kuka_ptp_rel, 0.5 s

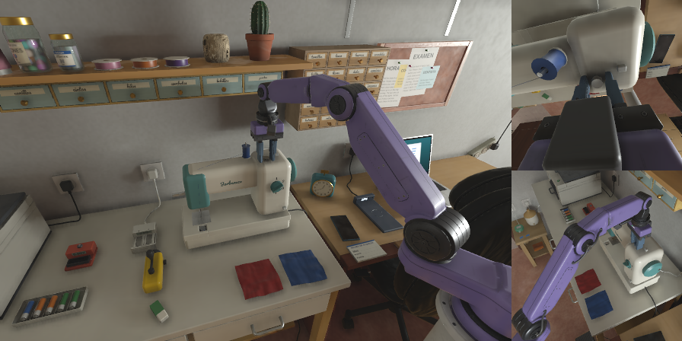R joints -17 17 47 56 0 77 19, 628 40 302, 0 0 -100, -33 -95 0, 32. Camera 53 488 699, 69 -49 -53, -58 -82 0

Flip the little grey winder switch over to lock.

PTP_REL {A1 -0.30, A2 0.43, A3 -2.88, A4 1.51, A5 -0.76, A6 -0.57, A7 0.01}
